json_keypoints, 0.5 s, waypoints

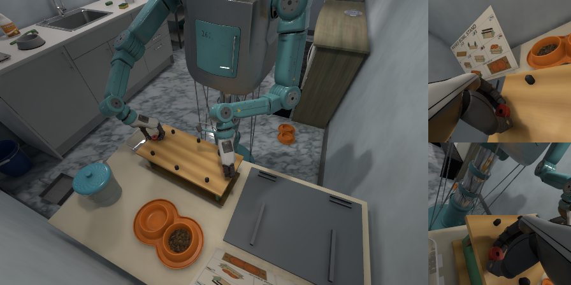R 441 -132 145, 0 -1 -100, -61 79 -1, 25, tips 14 26 125, 21 66 126, 4 66 126. L 427 227 145, 0 1 -100, -68 -74 0, 26, tips 14 -27 125, 21 -67 125, 4 -68 125. Base. Camera 789 424 787, -54 -37 -76, -53 85 -3
{"right": {"points": [440.6, -131.5, 265.0, 454.7, -150.4, 145.2, 427.1, -114.4, 144.9], "thumb": [14.3, 25.8, 124.5], "index": [21.0, 66.2, 125.7], "middle": [4.0, 66.1, 125.6]}, "left": {"points": [426.8, 226.0, 264.5, 411.0, 210.0, 144.4, 442.1, 243.7, 144.6], "thumb": [14.3, -26.8, 124.8], "index": [20.7, -66.9, 125.5], "middle": [4.5, -68.3, 124.9]}, "base": [0.0, 0.0, 0.000]}

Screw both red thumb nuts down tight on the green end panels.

{"right": {"points": [440.2, -130.4, 263.9, 443.0, -144.9, 144.0, 438.8, -117.8, 143.8], "thumb": [15.9, 38.6, 120.7], "index": [21.2, 55.8, 123.0], "middle": [4.0, 59.7, 124.1]}, "left": {"points": [426.4, 225.6, 263.9, 413.1, 221.3, 143.9, 439.8, 230.1, 143.9], "thumb": [16.0, -34.7, 122.9], "index": [20.8, -59.4, 124.7], "middle": [4.4, -63.4, 124.7]}}
